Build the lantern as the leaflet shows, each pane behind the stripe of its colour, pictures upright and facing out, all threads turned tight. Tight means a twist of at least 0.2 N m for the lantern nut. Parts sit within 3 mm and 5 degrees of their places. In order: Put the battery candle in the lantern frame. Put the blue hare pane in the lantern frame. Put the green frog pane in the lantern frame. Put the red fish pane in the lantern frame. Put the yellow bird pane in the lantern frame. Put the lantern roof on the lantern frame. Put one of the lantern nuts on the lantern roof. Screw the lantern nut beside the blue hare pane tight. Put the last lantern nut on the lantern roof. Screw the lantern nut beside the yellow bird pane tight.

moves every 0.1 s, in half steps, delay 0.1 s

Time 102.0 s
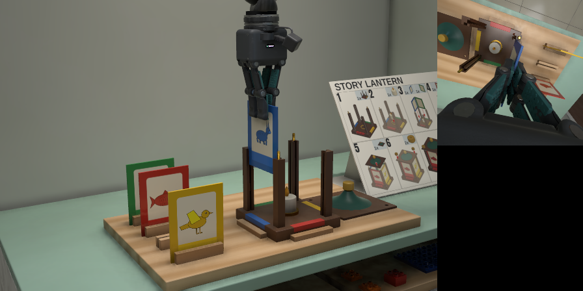C514 R521552510500600500411500454002e629441520

R500570500e473520508
R500568500e471518506
R502562498e473518506
R500554498e477516505
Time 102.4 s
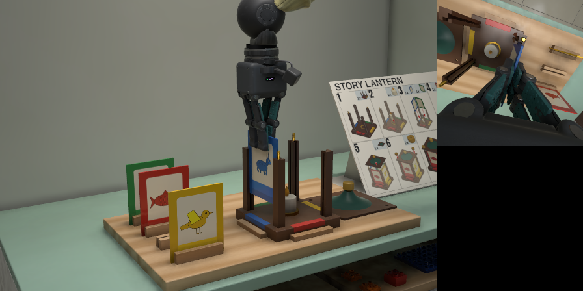C514 R522566510500600500411500454002e623445522

R500540500
R500524500
R502512500
hold
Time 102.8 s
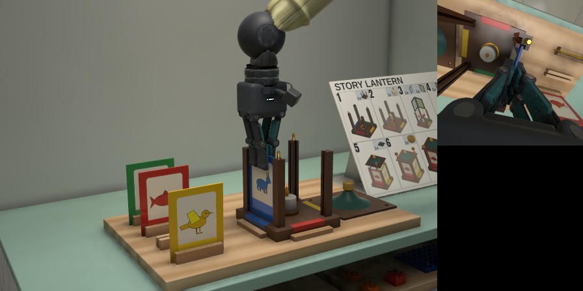C514 R521573510500600500411500454002e620447522

hold
R500500498
R500500498500500500516
hold
